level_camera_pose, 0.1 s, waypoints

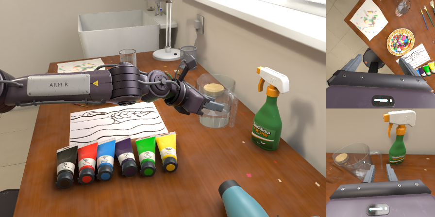R 130 379 696, 79 47 40, 43 3 -90, 32. L -409 112 1172, 0 100 0, 87 0 -50, 110. Camera 508, -2 49 87, 100 3 0
R533595424579547540543503410032 L398528543500600500587500450110

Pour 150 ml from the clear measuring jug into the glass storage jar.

R535596423578547543547503412032
